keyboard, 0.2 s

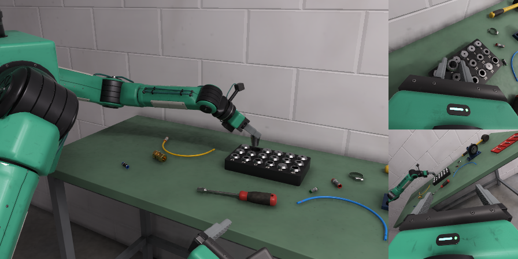R 85 352 422, 51 20 84, 74 41 -54, 110. L 201 439 1141, 75 63 21, 25 1 -97, 32. Camera 1395, 0 35 94, 100 1 0

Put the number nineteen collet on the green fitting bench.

L> a14 r6 s43 x10
